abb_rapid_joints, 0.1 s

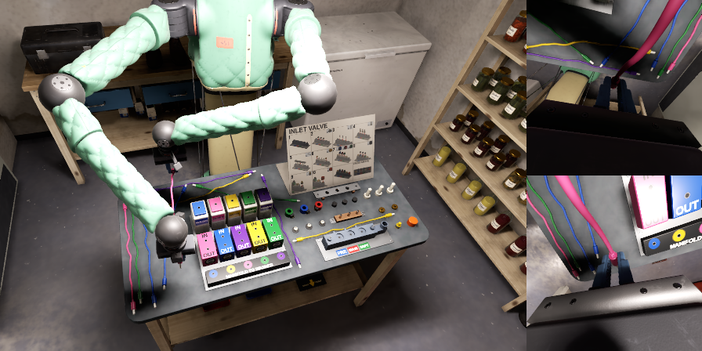R joints 91 35 -115 81 -80 71 -141, 873 -241 152, -12 -1 -99, -7 100 0, 13. L joints 96 -1 -113 103 -82 64 108, 531 -268 202, -13 -2 -99, 14 -99 0, 13. Torso joints 864. Base. Camera 1426 -118 1210, -64 14 -76, 13 99 8
T_ROB_R: MoveAbsJ [91.4,35.3,-115.3,80.9,-80.4,71.0,-141.3], vmax, fine, tool0;
T_ROB_R: g_MoveTo 13.4;
T_ROB_L: MoveAbsJ [95.8,-1.3,-112.6,102.7,-81.9,64.0,108.0], vmax, fine, tool0;
T_ROB_L: g_MoveTo 13.4;
Set_torso [864.1];
Set_base [0.0,0.0,0.0];

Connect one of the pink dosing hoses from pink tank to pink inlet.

T_ROB_R: MoveAbsJ [90.5,33.2,-114.3,76.4,-73.0,79.4,-142.3], vmax, fine, tool0;
T_ROB_R: g_MoveTo 0.0;
T_ROB_L: MoveAbsJ [100.4,-1.1,-115.3,107.4,-89.8,63.5,113.0], vmax, fine, tool0;
T_ROB_L: g_MoveTo 0.0;
Set_base [0.0,0.1,0.0];
